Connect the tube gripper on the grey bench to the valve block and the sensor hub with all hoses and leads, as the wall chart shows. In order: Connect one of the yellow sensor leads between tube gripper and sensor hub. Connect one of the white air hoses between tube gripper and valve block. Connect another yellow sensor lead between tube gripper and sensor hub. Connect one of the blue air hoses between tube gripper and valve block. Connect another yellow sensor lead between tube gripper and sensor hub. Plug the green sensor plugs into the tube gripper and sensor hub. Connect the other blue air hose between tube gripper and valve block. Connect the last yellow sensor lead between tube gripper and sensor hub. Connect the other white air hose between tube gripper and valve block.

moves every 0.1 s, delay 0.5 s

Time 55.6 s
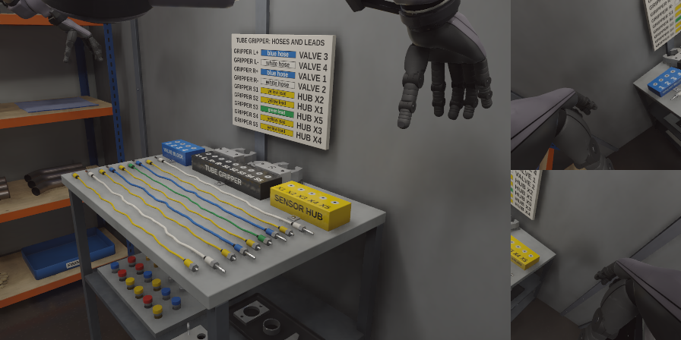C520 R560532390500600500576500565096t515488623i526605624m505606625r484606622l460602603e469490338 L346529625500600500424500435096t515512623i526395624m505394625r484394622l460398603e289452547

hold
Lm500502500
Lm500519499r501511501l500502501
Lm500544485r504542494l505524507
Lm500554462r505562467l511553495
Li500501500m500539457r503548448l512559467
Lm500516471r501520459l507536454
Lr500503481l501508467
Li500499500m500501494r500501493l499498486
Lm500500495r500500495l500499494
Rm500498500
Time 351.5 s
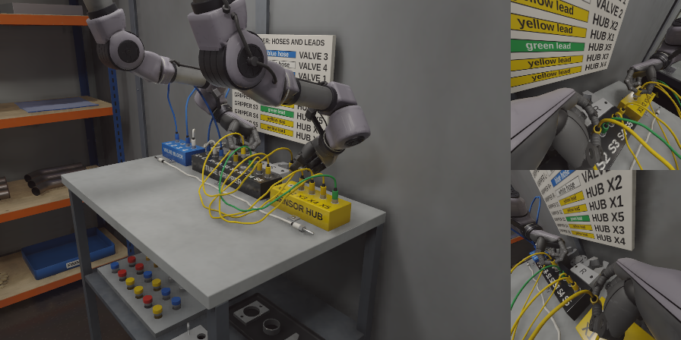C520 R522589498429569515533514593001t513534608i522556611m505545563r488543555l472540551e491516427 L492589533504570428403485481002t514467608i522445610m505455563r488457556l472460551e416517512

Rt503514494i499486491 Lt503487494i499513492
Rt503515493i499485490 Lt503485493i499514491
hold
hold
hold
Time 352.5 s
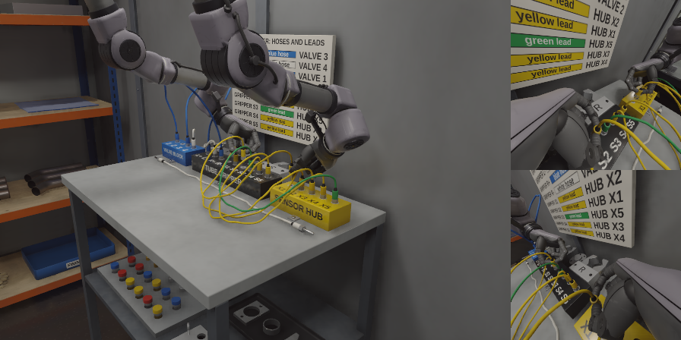C520 R522590498429569515533514593001t513534608i522555611m505545563r488543555l472540551e491516427 L492590534504570429403485481002t514466608i522445610m505455563r488457556l472460551e417516513

R500506500 L500505500499500500500
R500506499500500501500 L500506500
R500506499500500501500 L500507500
R501506500 L500506500
R500505500 L499504500
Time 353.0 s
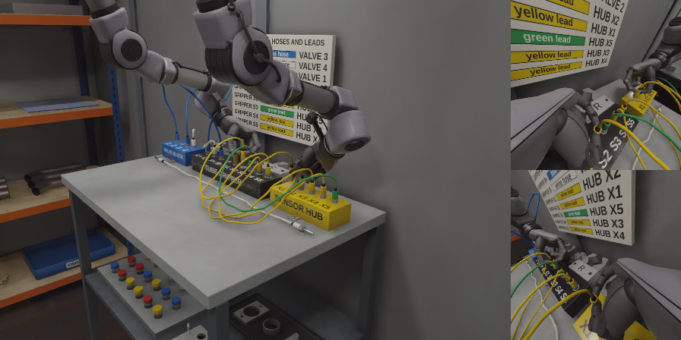C520 R522591498428568513532516593001t513534608i522555611m505545563r488543555l472540551e493515429 L492591533503570428403485481002t514466608i522445611m505455563r488457556l472460551e418516513

L499503500
hold
hold
hold
hold
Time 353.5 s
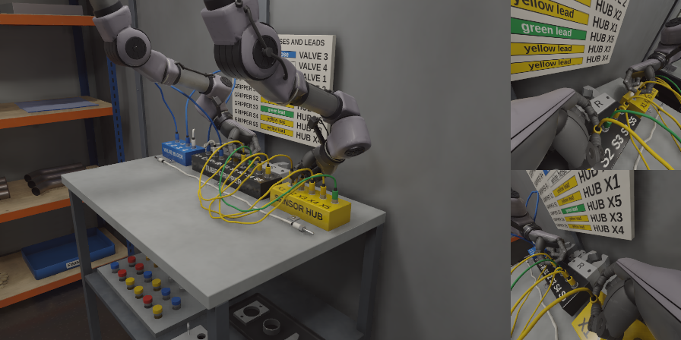C520 R522594498426566513532518593002t514534608i522555611m505545563r488543555l472540551e496513432 L492594533503569428403485481002t514467608i522445610m505455563r488457556l472460551e420515515

R499502499502500499500t503513494i499487491 L499501500503500500500t503487494i499513492
R499502499503500497500t503512495i499488493 L499501500507500499500t502488495i499512493
R499501498504500497500 L499501500508501498500t502489495i499511493
R499501498504500497500t502511495i499489493 L499501500508501498500t502489496
Rt502510496 L499501500t502490496i499510494
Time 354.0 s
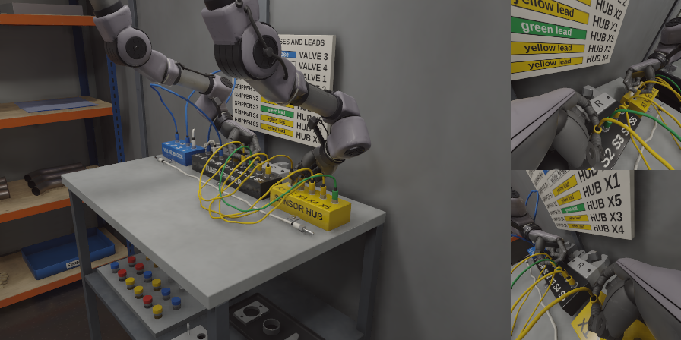C520 R522594498426567513532518593002t514534608i522555611m505545563r488543555l472540551e497513432 L492594533503569428403485481002t514467608i522445610m505455563r488457556l472460551e420515516

Ri499490494
hold
Li499509494
hold
Lt502491496
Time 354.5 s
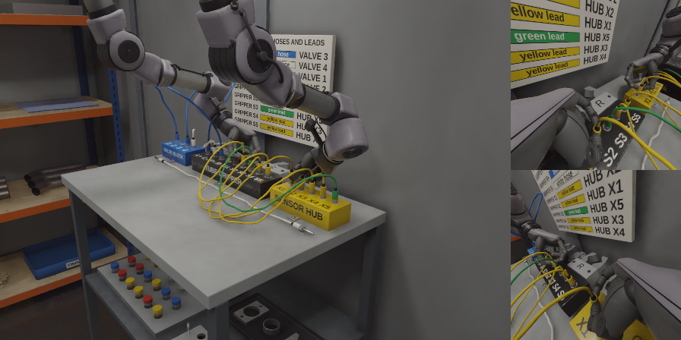C520 R522594498430569516533511594002t515533609i522555611m505545563r488543555l472540551e494514429 L492594534504577437403489480002t515467608i522444611m505455563r488457556l472460551e417517510

hold
hold
hold
hold
hold
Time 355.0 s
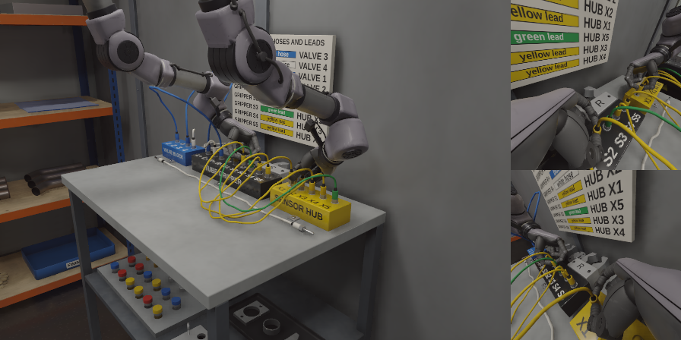C520 R522594498430569516533511594002t515533609i522555611m505545563r488543555l472540551e494515429 L492594534504577437403489480002t515467608i522444611m505455563r488457556l472460551e417517510

R499502500t503515493i499486490m500500501r500500501l500500501 Lt503485494i499514491m500500501r500500501l500500501
R499504500t504524487i498478483m500500502r500500502 L499503500t504476487i498522483m500500502
R499505499t506530480i498473475m500500501r500500501 L499505500t506470481i498527476m500500501
R498506499t506531480i498472475 L498506500
R498508499m500500499r500500499 L498507500m500500499r500500499l500500499
R498509499l500500499 L498508499t506470481
R497509499t506530480 L497509499m500500499
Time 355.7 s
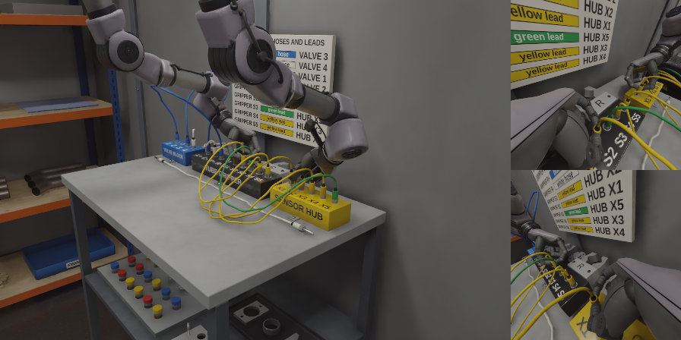C520 R522594498430569517533511594002t515533608i522555611m505545563r488543556l472540551e494515429 L492594534504577437403489480002t515467608i522444610m505455563r488457556l472460551e417517510

R497508499 L498509499
R497509498 L498509499
hold
hold
hold
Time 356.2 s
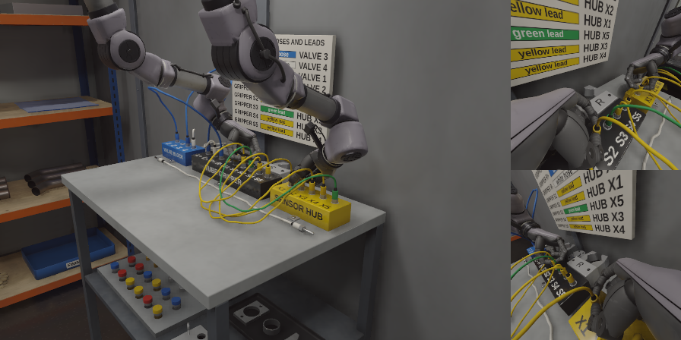C520 R522596498430569516533511594002t515534608i522556611m505545563r488543556l472540551e496514430 L492596534504577437403489480002t515466608i522444610m505455564r488457556l472460551e417517510

hold
hold
R498505499t505527484i498475479 L498505499t506473484i498525480
R498503499t504524487i498477483 L498503500t505476487i498522483
R499502499t504522488i498479484 L498501500t505478488i499521485
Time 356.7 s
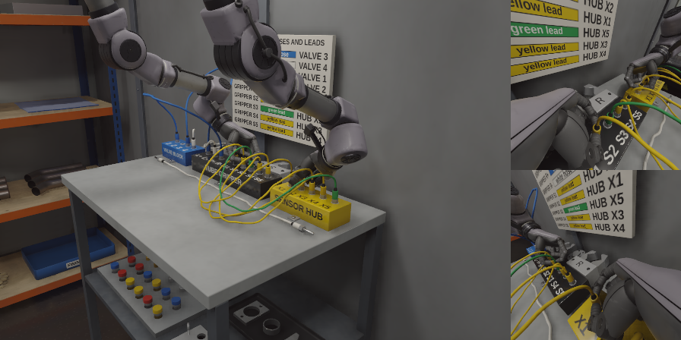C520 R522597498430569517533511594002t514534608i522556610m505545563r488543556l472540551e496513431 L492597534504578437403490480002t514466608i522444610m505455563r488457556l472460551e418516511

R499500499t504521489i498480485 L499499501t504480489i498519486
R500498500t504519490i499481487 L500498501t504481490i498519487
R500497500i499482487 L500497501i498518487
R501497500t504518491 L500497502t505482491i499518488
Ri499482488
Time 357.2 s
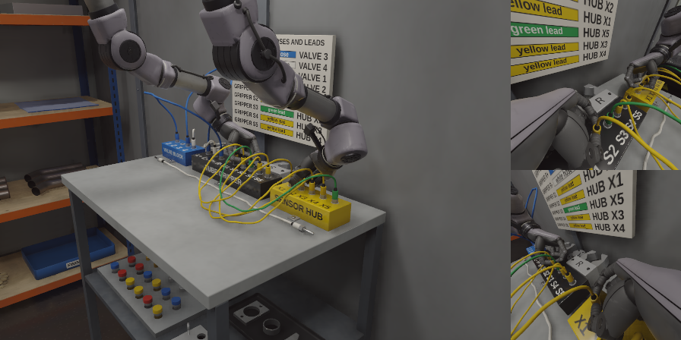C520 R522597498430570516533511594002t514534608i522555611m505545563r488543556l472540551e496514430 L492597534504578437403489480002t514466608i522444610m505455563r488457556l472460551e418517511

Rt505517492
Ri499483488 Lt505483491
R500500501 L500500501
hold
hold
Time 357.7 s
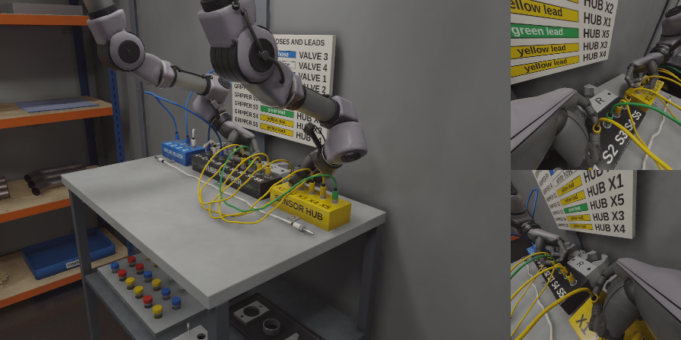C520 R522596497430569516533511594001t513534608i522556611m505545563r488543556l472540551e495514430 L491596534504577437403489480001t513465609i522444611m505455563r488457556l472460551e417517510

R500500501500500500500
hold
Rt504513493i499487490m500500501r500500501l500500501 Lt504487493i499513490m500500501r500500501l500500501
Rt503503498i500499496m500499505r500499505l500499504 Lt503498498i500502496m500501506r500501505l500501504
Rt503493501i501509498m500499510r500497507l501498508 Lt503507501i501491498m500501509r500503507l501503506
Rt502491501i501511499r500499505 Lt502508500i501489499m500500506r500501505l501502506
Rt502491501i501510500m500500506r500499505l500499504 Lt501508500i501489500m500500505r500501505l500501505
Rt501495499i501504500 L500500499t500506499i500496500m500500503r500500504
Rt501497499m500500501l500500501
R501499499t500501499r500500501 L500500500t500501500i500501500r500500501
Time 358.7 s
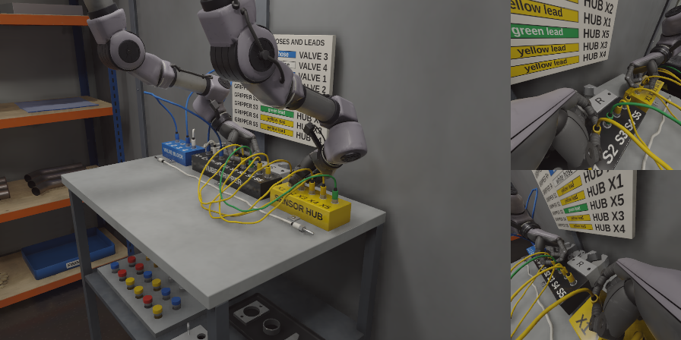C520 R522596497430569516533512594001t513534608i522556610m505544565r488542558l472540552e495514430 L491596534504578437403489480001t513466608i522444611m505456565r488458558l472460552e417517510

R505489498t499502500 L500489505t500498500i500501500
R510476497 L499475510
R512468496 L498468513500499500500t500498500
R514465494500501500500 L497466512
R514464486499502499500 L494463509500498500500
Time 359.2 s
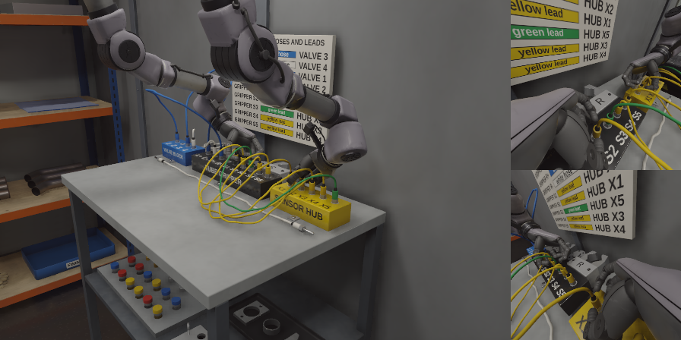C520 R522596498430569516533511594017t516524608i523567609m505544574r489540565l473538559e495514430 L491596534504578437403489480017t516476608i523432609m505456574r489460566l473463560e417517510

R513460477498503497500 L489460506500496501500
R511460471497505496500 L485460503499495502500
R511459468496506495500t500498500i500502500 L483460501499495502500t500502500i500498500
R507465463495507493500t500494500i500505500 L479464495499495501500t500505500i501495500
R501471458495508490500t500491500i501508500 L474469489499495501500t500509501i501492500
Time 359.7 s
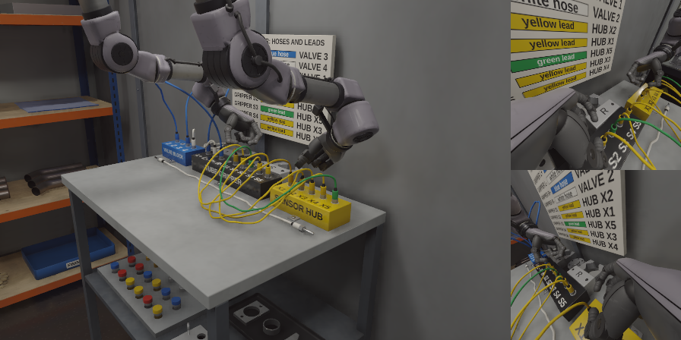C520 R527583496430570517534511593015t515526608i523567609m505544574r489540566l473538560e492516423 L491583539505578437403489479014t516474608i523433609m505456574r489460566l473463560e412518509

R492481455494509488500t500491501i501509502 L470478482499496501500t500510502i501491502
R487492457494509487500 L470489478
R483499459494508486500t500497501 L470496476499499500500
R481503460493508485500 L470499474t500501500i500499500
R480505460493509485500 L469500473500499500500
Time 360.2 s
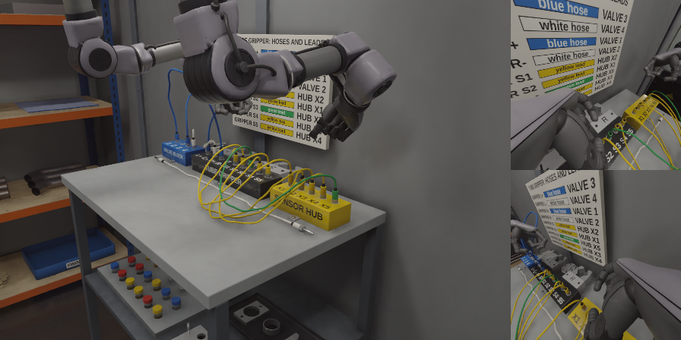C520 R534562480440578519545513589018t515524608i523569609m505544574r489540566l473538560e486519403 L482561540509578438405487470017t516476608i523431609m505456574r489460566l473463560e399521505

R480506461494509485500 L470501474
R480506461493508485500 L471501475499499500500
R480506462493508485500 L471500475
R486505474495506490500 L480500483
R495503490 L493501494
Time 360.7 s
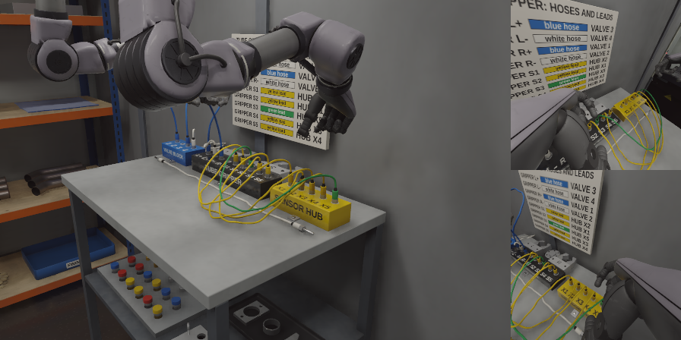C520 R528557457466593516562509578031t515515610i524578611m505544574r489540566l473538560e468516378 L466554528511578439407487466031t516486610i524422611m505456574r489460566l473463560e380520494

hold
hold
hold
R500500500500500499500
hold
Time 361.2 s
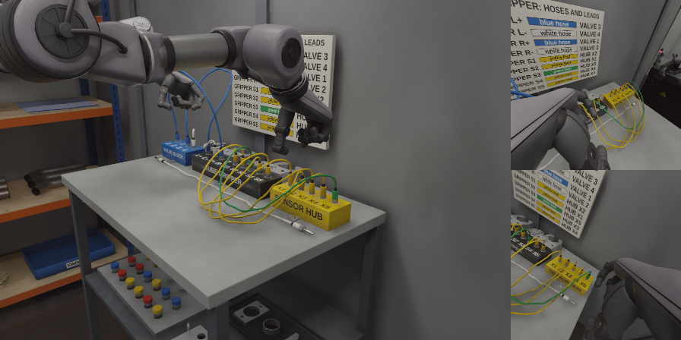C520 R519560437492599509574500568032t515515610i524578611m505544574r489540566l473538560e442506367 L451555515512578439408486464031t516486610i524422611m505456574r489460566l473463560e363514482

L500500499
hold
hold
hold
B497500500
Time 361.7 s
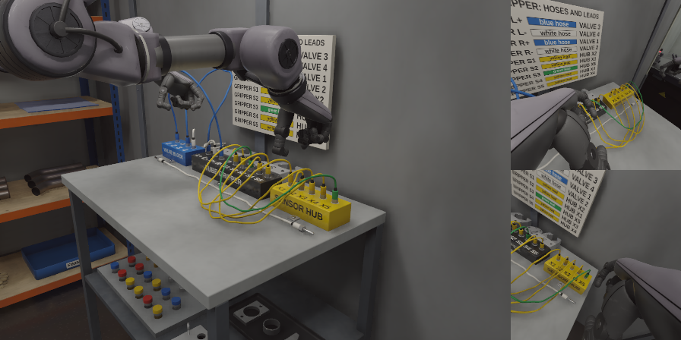C520 R520560437493599509574499567032t515515610i524578611m505544574r489540566l473538560e441506367 L451555515512578439407486465031t516486610i524422611m505456574r489460566l473463560e362514482

B488500500
B478500500
B474500500
B483500500
R501500501500500500500 B494505499
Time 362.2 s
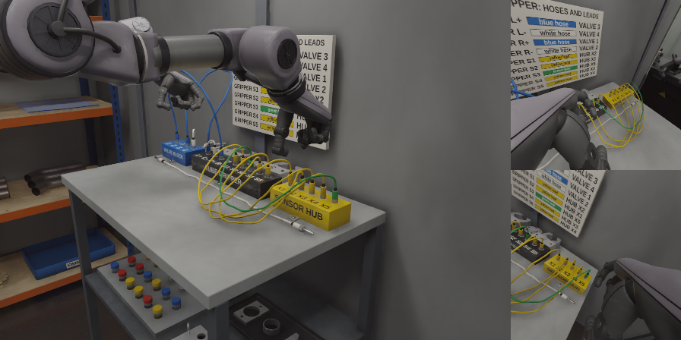C520 R519560437494599509574499567032t515515610i524578611m505544574r489540566l473538560e440506367 L451555515512578439407486465031t516486610i524422611m505456574r489460566l473463560e363514482

R503499502 B499518499
B497533500
B495545500
B494550500
B494547500
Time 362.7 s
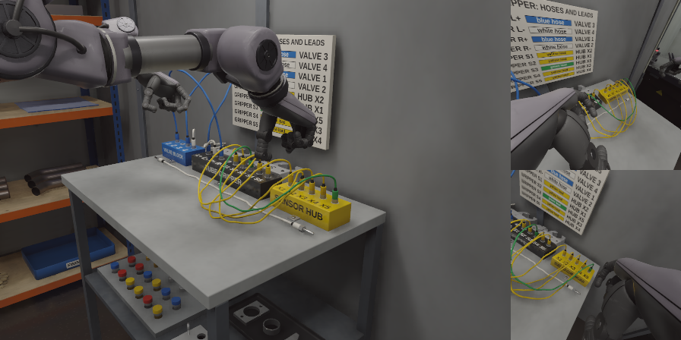C520 R512560430493599509574499567032t515515610i524578611m505544574r489540566l473538560e433506361 L443555508512578438408486465031t516486610i524422611m505456574r489460566l473463560e355514476

B495536500
B497522499
hold
hold
hold
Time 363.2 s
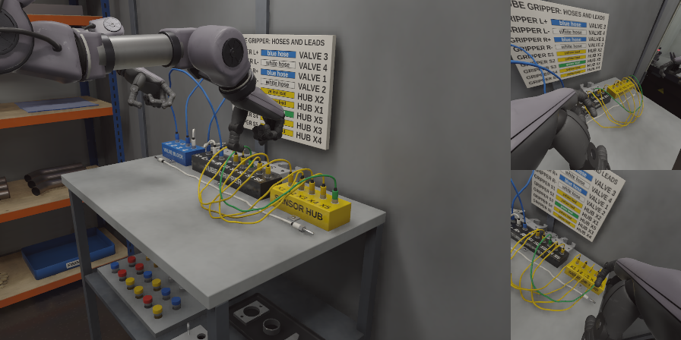C520 R497560445493599509574499567032t515515610i524578611m505544574r489540566l473538560e420506374 L428555524512578439407486465031t516486610i524422611m505456574r489460566l473463560e342514489

hold
hold
hold
R501503493496501497500t500497504i500503504 L487503509507499504500t500503504i500496504
R502506485493501494500t500493509i500507509 L474507517514497507500t500507509i501493509
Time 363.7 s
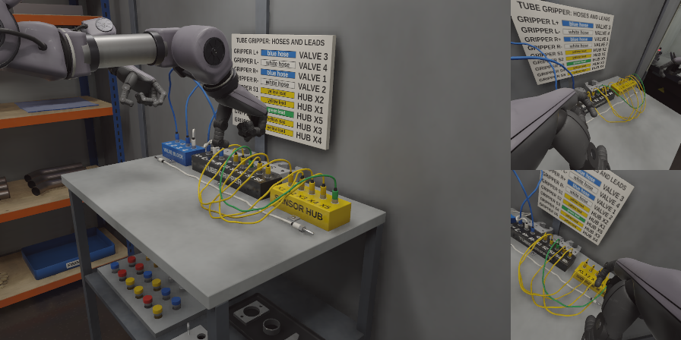C520 R491560450493599509574499567032t515515610i524578611m505544574r489540566l473538560e412506381 L423555528512578438407486465031t516486610i524422611m505456574r489460566l473463560e334514496

R501508483492501493500t500491512i500506511 L469508520516497508500t500509512i501491512
R503507482491501492500t500493509i500505508 L471509519516497508500t499510510i500494509
R503507483491502492500i500503504 L471509520516497509500t500509505i501492505
R502507483491502493500 L471509519516497509500
R502508485491502493500 L474509518516497508500t500503500
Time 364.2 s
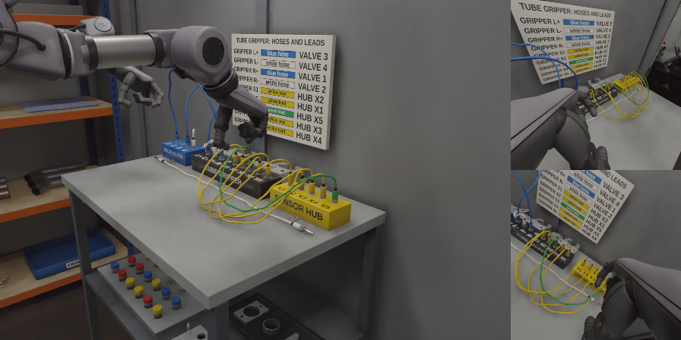C520 R492561448497600505575499566035t515513612i524581614m505544574r489540566l473538560e411506381 L419556532509583445408485463035t515488613i524419614m505456574r489460566l473463560e333514496

R502509486491502492500 L475510516517497508500
R501510488491501492500 L477512514517497509500
R501511489491501492500 L480513512516497509500
R500511492491502492500 L483514511516497509500
R499512493491502493500 L485514510517497509500
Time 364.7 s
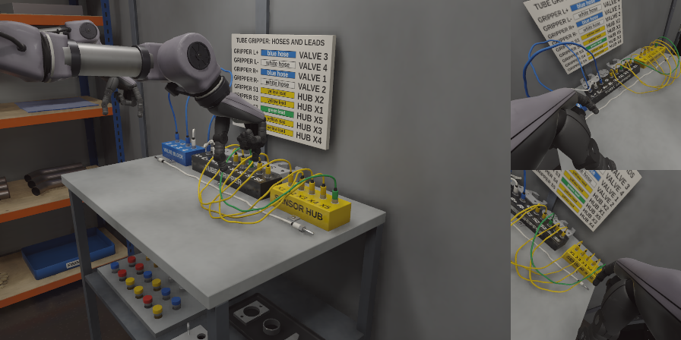C520 R494565438510599489576500565047t515504624i524589624m505544574r489540566l473538560e406504382 L402561543498596471413484453055t515501624i525406626m505456574r489460566l473463560e322508493

R500513495491501493500 L488515508517497509500
R500513496492501493500 L490516505516497509500
R498514498492502493500 L491517504517497509500
R498515499491502492500 L493517503517497509500
R498516500491501492500 L495517502516497508500
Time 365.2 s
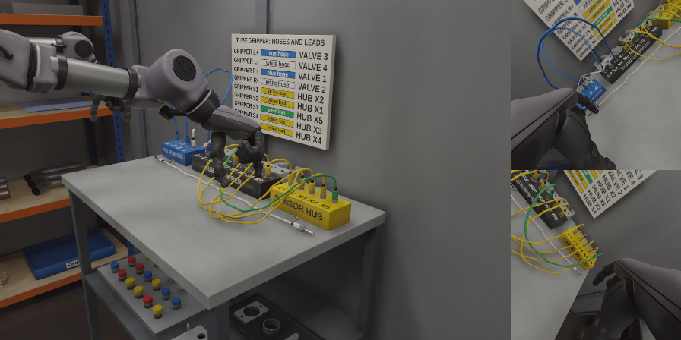C520 R494570431523593472578499562047t515504623i524589624m505544574r489540566l473538560e400504387 L390568552483599501419486443056t515502624i525405626m505456574r489460566l473463560e323506482

R498516500492501493500 L496518502516497508500
R498515500492501493500 L496518502516497508500
R498515499492501493500 L496518502516498508500
R498515499492501493500 L495518502516498508500
R498515500492501493500 L495517503515498508500
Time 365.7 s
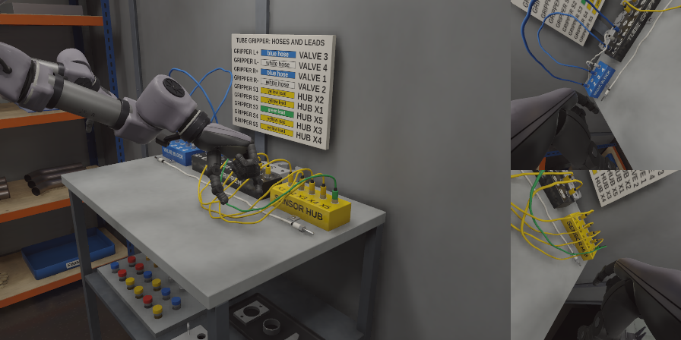C520 R494578429535583456580498560047t515504623i524589624m505544574r489540566l473538560e398505393 L384576556466590528424492435056t515502624i525405626m505456574r489460566l473463560e333505469

R499509501495501496500 L498510503509499504500
hold
R500500499 L500500500501500500500
hold
hold
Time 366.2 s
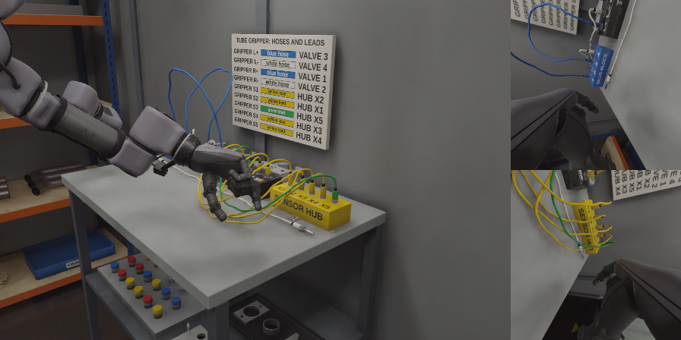C520 R493586428544569443581497558047t515504623i524589624m505544574r489540566l473538560e401508396 L381586558451571551428500430056t515502624i525405626m505456574r489460566l473463560e335508471

hold
hold
L499500499
R500500499
hold
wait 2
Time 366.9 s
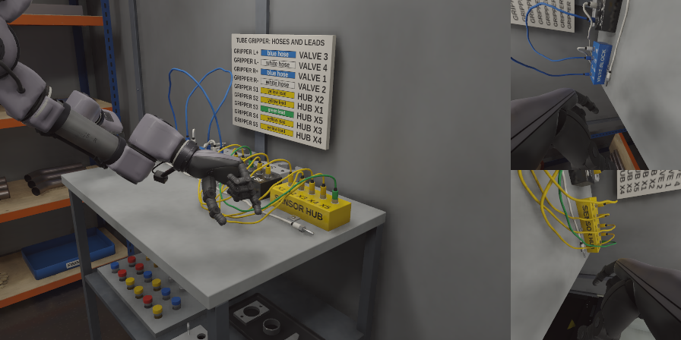C520 R493587428545567441581497558047t515504623i524589624m505544574r489540566l473538560e402510398 L381587558449566555429503430056t515502624i525405626m505456574r489460566l473463560e336509474

R515515500 L504515513t500497500i500503500
R530530501 L510530526t500493501i499506501l500500499
R540527511500499500500 L521527534t500498500i500500499l500499500
R539520519 L527520534i500499500l500500501
R539512527501499501500 L533512534499501500500l500500501
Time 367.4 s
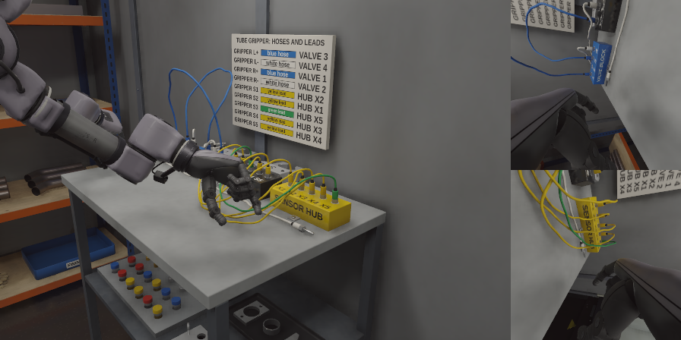C520 R493587428545567441581497558047t515504623i524589624m505544574r489540566l473538560e402510398 L381587558449567554429503430056t515502624i525405626m505456574r489460566l473463560e336509474

R539507532501498500500 L538506534
R535505532 L539505531i500501500
R529506531 L536506525500501499500
R514509525500499501500 L526509510
R499511518 L518511496
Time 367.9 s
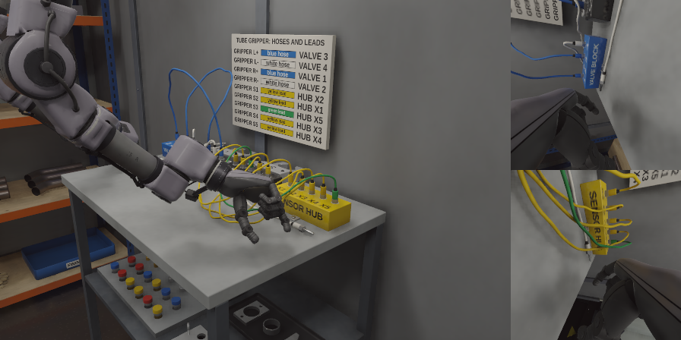C520 R510599433546566441581497559047t515504623i524589624m505544574r489540566l473538560e419517403 L390599573449566555429503430052t515499624i525407626m505456574r489460566l473462560e346517489

R490510513 L512510488
R489507512 L510507488
R490506511 L509506489
R491505509 L507505489
R491503503 L501503490
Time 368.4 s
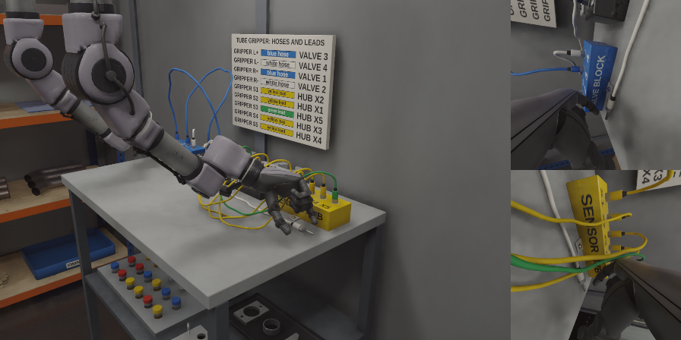C520 R525603449547566442580497560047t515504623i524589624m505544574r489540566l473538560e436521418 L408603585450567555428503431052t515499624i525408626m505456574r489460566l473462560e363521503

R491502498 L495501491
R491501494 L490501491
R493499493t500502498i500498498 L490500492t500498500
R495497495t500505493i500495493 L494497495t501494496i500504498
R498494498501500499500t500508489i499492489 L497495497t501491491i500507493
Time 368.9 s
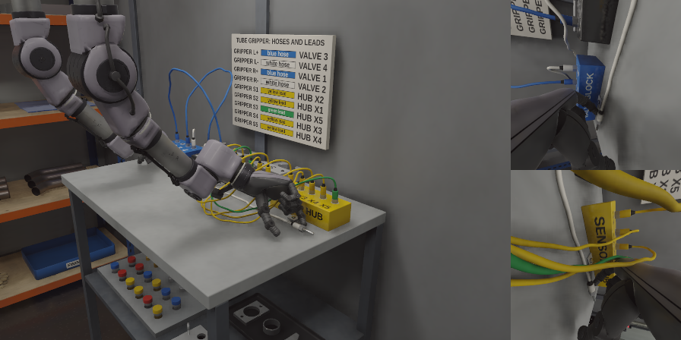C520 R519607455547567442580497561047t515504623i524589624m505544574r489540566l473538560e436521424 L413607579450567555428503431052t515499624i525408626m505456574r489460566l473462560e369521502

R501496500501501498500t500509488i499491488 L501496501501499499500t500490487i499509489
R503499501501502497500t500510492i499491493 L502499503502498498500t500490488i500509486
R505500503502502497500t500510496i499491497 L503500505503498497500t500490493i500509491
R504501502502501497500t500507499i500496499 L503500505503498497500t500490497i499509496
R504501501502501497500t501505499i500495498m500500499r500500499l500500499 L503500504503499498500i499510499
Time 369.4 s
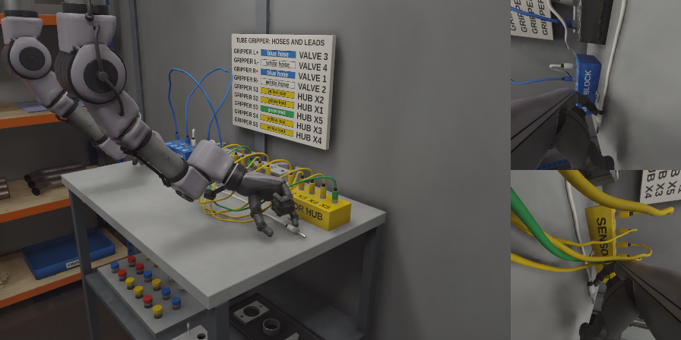C520 R516606453547567442580497561040t515509619i524584619m505544574r489540566l473538560e432521421 L409606575450567555428503431045t515494622i524412625m505456574r489460566l473462560e365521498

R504500502502502497500t500499500i500498500m500499500r500500501l500499500 L503501503502499498500i500505500
R504500503502502498500t500501500i500497500m500499500r500500501 L503501504502498497500i500504500
R504501503502501498500t500502500m500500501 L503500504502498497500
R504501501502501497500t500502499i500497499m500501500r500500499 L503500504503498498500t500499500
R504500501502502497500t500508498i499491497m500500497r500500497l500501498 L502501503503499498500t500501500i500503499l500500499
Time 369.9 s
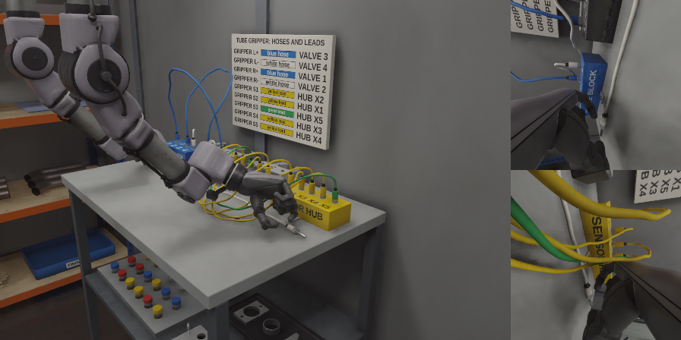C520 R517606453549566443581490558020t515523609i523571610m505544574r489540566l473538560e433521422 L411605577451567557430509429021t516478609i523428610m505456574r489460566l473462560e366521499

R504500502502502497500t500501500i500500501m500500499r500500499l500501500 L503501504502499498500t500496498i499506497m500500498r500500498l500500498
R504501503502502497500t500503500i500498500l500501500 L503501505502498498500t500499500i500499500m500500501r500501500l500500499
R504501502502502498500t500497501i500504502m500500502r500500502l500500501 L503500504502498497500m500500501r500500501
R504500502502501498500r500500501 L503500503502499497500r500500501l500500501
L502500502502499499500
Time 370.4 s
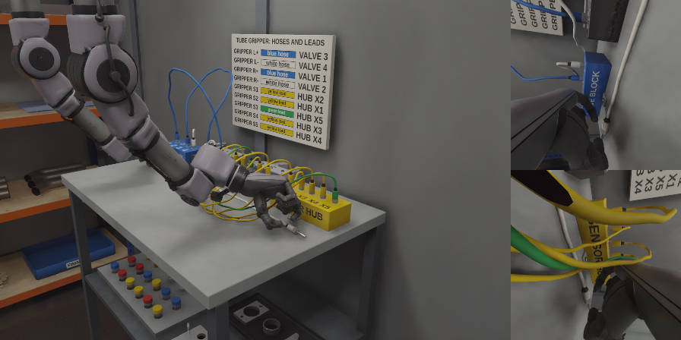C520 R520606454551566444582484555015t516525608i523566609m505544574r489540566l473537560e436521424 L412606579453566558433516427015t516475608i523433610m505456574r489460566l473462560e368521502

R501500501i500501500
hold
hold
R500502500500505500500 L499502500500496500500
R500503500500508500500 L499504500500491500500
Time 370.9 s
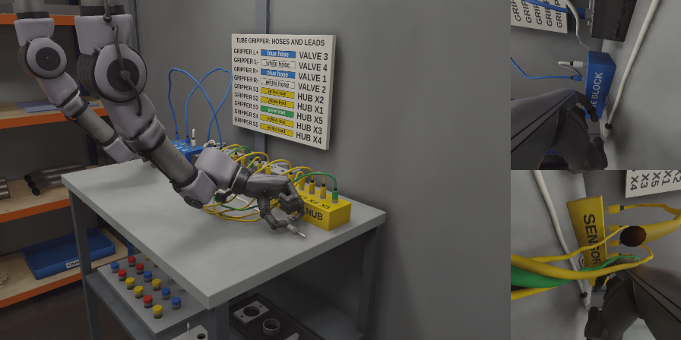C520 R522606455552565445582478552014t516526608i523566610m505543574r489540566l473538559e439521426 L414606581454566560436522427014t516474608i523433609m505456574r489460566l473462559e371521505

R502503502500509499500 L501504501500490500500
R501504501500508500500 L501505500500491500500
R500506501500505500500 L500506500500494500500
R500507501 L500506501
R500506500500501500500 L500507500
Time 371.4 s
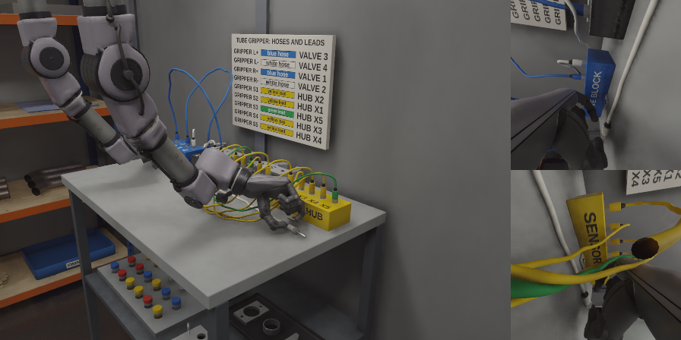C520 R522607455550566443585478548014t516526608i523567610m505543574r489540566l473538559e440521427 L413607581451565558439522424014t516474608i523433609m505456574r489460566l473462560e373521506

R500506500 L500507500
R500504500
R500502500
hold
Rt502501501i500498500 Lt502498501i500501500
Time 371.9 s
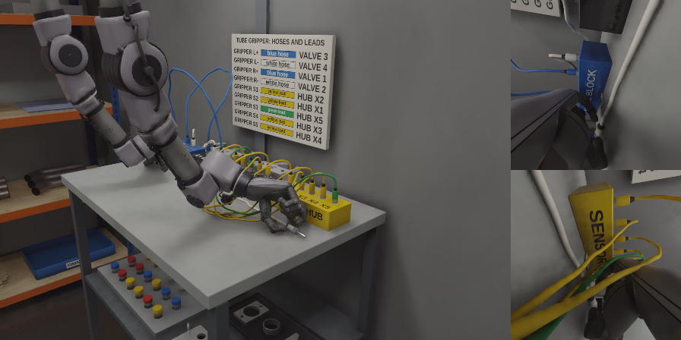C520 R522610456545565439589477540014t516526608i523567610m505543574r489540566l473538559e446520435 L413610581445565552448522417014t516474608i523433609m505456574r489460566l473462560e382520511

Rt502505501i500495500 Lt501495501i499505500
hold
Ri500495500 Li500505500
Rt501502500i499495500 Li500505500
Ri499495500 Li500505500
Rt501502500i499495500 Lt502498500i500505500
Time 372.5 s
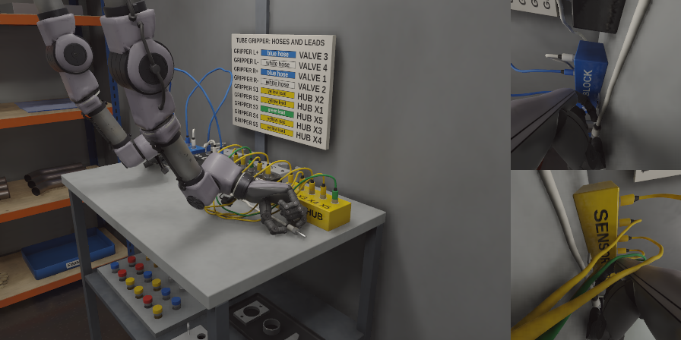C520 R522611456544565438589477540014t514526608i523566610m505543574r489540566l473538559e449520437 L414611581445565552448522417014t514473608i523433609m505456574r489460566l473462560e384519513

Rt501503500i500495500 Lt501496500i499505500
Rt501500500i500498499 Lt501500500i500501500
Rt501505498i499495497m500500498r500500499l500500499 Lt501497498i500503498m500500499r500500499l500500499
Rt501508496i499492495m500500497r500500497l500500497 Lt502494496i500505496m500500497r500500497l500500497
Rt501509496i499491495m500500497 Lt502492496i500507495
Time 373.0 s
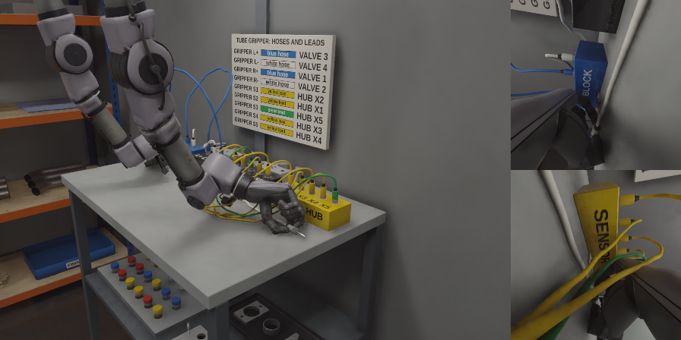C520 R522611456544565439589477540004t515532608i522558610m505543574r489540566l473538559e449520437 L414611581445565552448522417005t514469609i522441610m505456574r489460566l473462560e384519513

Rm500500497r500500497l500500498 Lt501495498i499506497m500500497r500500497l500500498
Rt502508497m500500497r500500497l500500498 Lt501497499i500505498m500500497r500500497l500500498
Rm500500497r500500497l500500498 Lt501497500i500504499m500500497r500500497l500500498
Rm500500497r500500497l500500498 Lm500500497r500500497l500500498
Lm500500497r500499498l500499498
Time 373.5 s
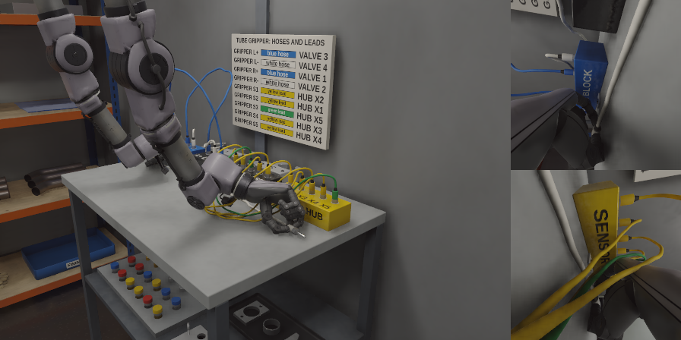C520 R522611456544565439589477540002t515533608i522556610m505543573r489540565l473538558e449520437 L413611581445565552448522417002t515467608i522443609m505456573r489460565l473462558e384519513

R499499499t502510496i499489494m500500497r500501497l500501498 L499499499t501494498i500506497m500500497r500499498
R498492499t503512495i499487492m500500497l500501498 L499492498t501491496i499509495m500500497l500499498
R495484498t502509497i499490495m500500497l500501498 L497484496t501494498i500506497r500499498
R485481490501498502500t502508497i499491495m500501498r500501499 L487481488498502498500t501495498m500499498l500499498
R475483480503496503500t502510496i499490494l500501499 L476483478497504497500t502494498i500507496
